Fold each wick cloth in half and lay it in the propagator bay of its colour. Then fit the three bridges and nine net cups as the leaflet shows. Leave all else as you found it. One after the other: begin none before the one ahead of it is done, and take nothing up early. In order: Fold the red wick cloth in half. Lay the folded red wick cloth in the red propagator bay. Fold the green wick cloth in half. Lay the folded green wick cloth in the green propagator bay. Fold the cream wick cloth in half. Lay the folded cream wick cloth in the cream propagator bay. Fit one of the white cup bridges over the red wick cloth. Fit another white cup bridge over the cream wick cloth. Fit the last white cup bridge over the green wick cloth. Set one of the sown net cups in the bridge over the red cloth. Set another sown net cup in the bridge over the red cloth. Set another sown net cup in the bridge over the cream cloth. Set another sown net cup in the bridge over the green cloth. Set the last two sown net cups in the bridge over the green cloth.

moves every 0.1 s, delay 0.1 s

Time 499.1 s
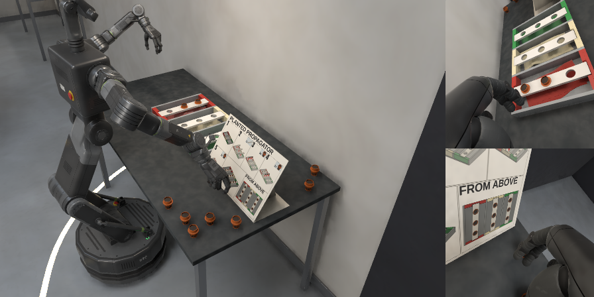C536 R497762538499600500583501444052t515513625i523580626m506580625r490541566l478540559e420664525 L399708780500600500422500562072t515497624i524410626m506410625r490460566l479461560e326694762

R528501456499504499500
R528502457499504499500
R525506463500503499500
R520512469500502500500
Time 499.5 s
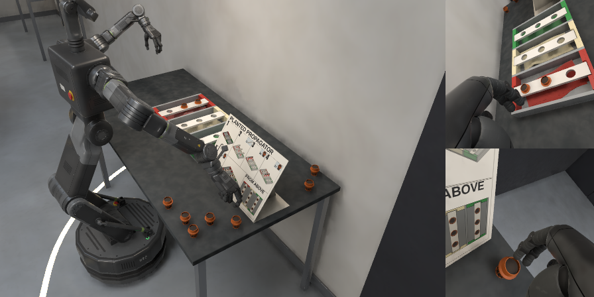C536 R508764521500600500580500440052t515513625i523580626m506580625r490541566l478540559e425666527 L400708780500600500422500562072t515497624i524410626m506410625r490460566l479461560e326694762

R514516479
R508517487499501499500
R504511494
hold
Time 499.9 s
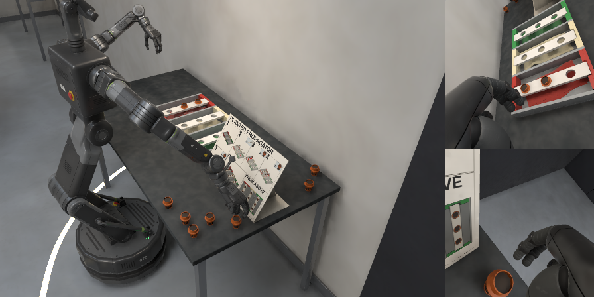C536 R513770513500600500579500439052t515513625i523580626m506580625r490541566l478540559e433671532 L400708780499600500422500562072t515497624i524410626m506410625r490460566l479461560e326694762

hold
hold
hold
hold
R498499502
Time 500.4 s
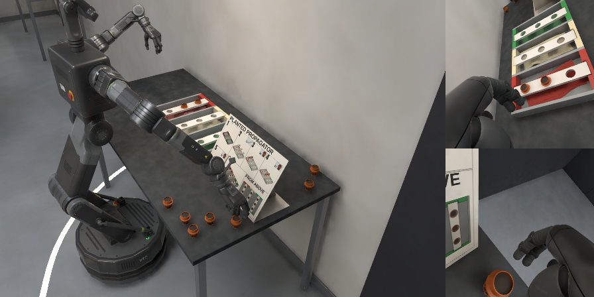C536 R513771512500600500579500439052t515513625i523580626m506580625r490541566l478540559e434672532 L399708780499600500422500562072t515497624i524410626m506410625r490460566l479461560e326694762

R498499503
hold
R499498501
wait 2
R499501501
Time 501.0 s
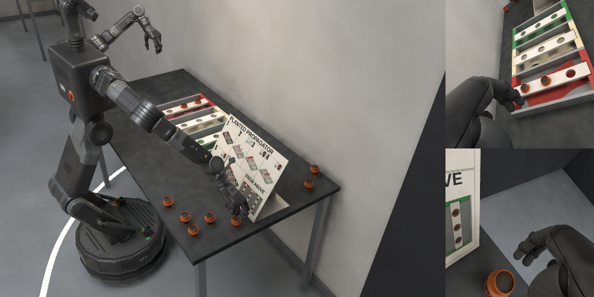C536 R513771513500600500579500439052t515513625i523580626m506580625r490541566l478540559e433672532 L400708780499600500422500562072t515497624i524410626m506410625r490460566l479461560e326694762

R500504501
R500508501
R500511500
R500512500
